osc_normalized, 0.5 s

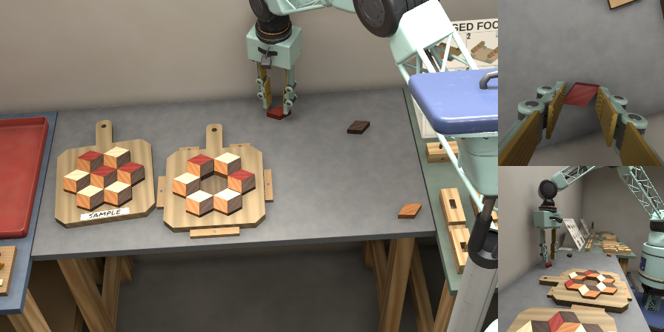R 814 491 859, 0 0 -100, 45 89 0, 46. Base. Camera -634 521 2285, 65 3 -76, -3 -100 -6

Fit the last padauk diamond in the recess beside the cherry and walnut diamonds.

[-0.014, 0.019, 0.004, -0.005, 0.002, -0.534, 0.48, 0.000, 0.000, 0.000]
